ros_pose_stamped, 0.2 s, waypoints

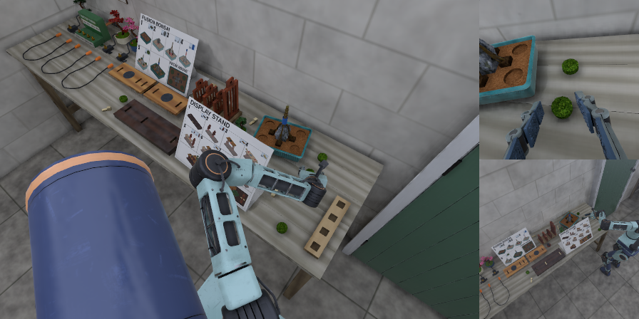R 639 124 60, 70 25 -66, 34 -94 0, 58. Base. Camera -15 -9 1026, 45 35 -82, 60 -80 -1
pose: {position: {x: 0.6392, y: 0.1243, z: 0.0599}, orientation: {x: -0.899, y: -0.156, z: -0.404, w: 0.069}}
gripper: {position: 0.0577}
base: {forward: 0.0000, left: 0.0000, turn_left: 0.000}

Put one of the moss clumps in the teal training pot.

pose: {position: {x: 0.6522, y: 0.1288, z: 0.0346}, orientation: {x: -0.898, y: -0.156, z: -0.405, w: 0.068}}
base: {forward: 0.0001, left: 0.0002, turn_left: 0.000}
